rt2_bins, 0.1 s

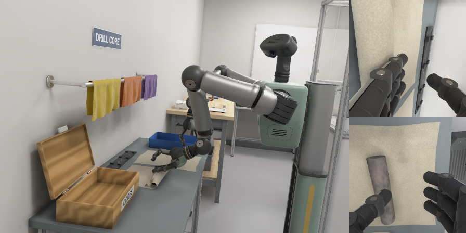R 475 -174 96, 0 0 -100, -100 -2 0, 44, tips 0 -32 145, 23 30 147, 0 30 147, -23 30 146. L 563 149 59, 86 2 -51, 51 1 86, 30, tips 0 36 142, 23 -9 156, 0 -12 156, -23 -9 155. Base. Camera 209 1459 534, 21 -96 -17, -97 -23 7

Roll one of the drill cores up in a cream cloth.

0 128 128 128 128 128 128 166 128 128 128 128 128 128 128 128 128 128 128 128 131 128 128 127 126 128 184 128 128 128 128 128 128 128 128 128 128 128 128 128 128 128
